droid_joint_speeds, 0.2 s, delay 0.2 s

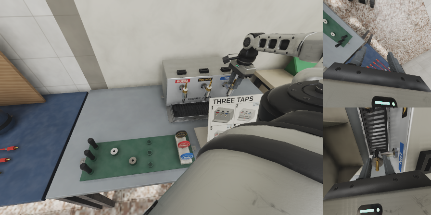R joints 70 98 -89 67 100 -74 88, 256 -682 946, 0 0 -100, 87 -50 0, 31. L joints 114 79 -86 121 109 -110 46, 320 330 1159, 1 0 -100, 0 100 0, 61. Torso joints 473. Base. Head -42 47. Camera 99 -52 1345, 51 -45 -73, -66 -75 0

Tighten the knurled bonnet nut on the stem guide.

[0.04, 0.00, -0.03, 0.00, -0.02, -0.01, 2.05, 0.99, 0.00, 0.00, 0.00, 0.00, 0.00, 0.00, 0.00, 0.45, -0.001, 0.000, 0.000, 0.00, 0.00, 0.00]
